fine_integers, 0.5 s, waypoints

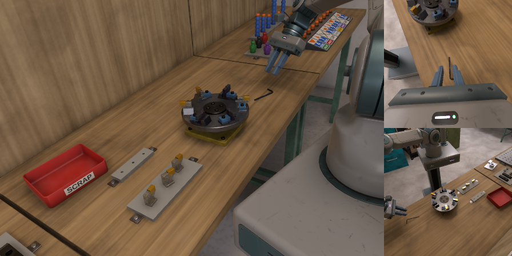R 523 -364 93, 10 62 -78, 99 -13 2, 22. Base. Camera -51 444 525, 66 -51 -55, -66 -75 -10
52348,-36429,9254,-19659,-17330,-7125,2225,0,0,0

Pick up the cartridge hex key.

52867,-36237,1281,-19904,-16796,-7127,2225,13,0,-1
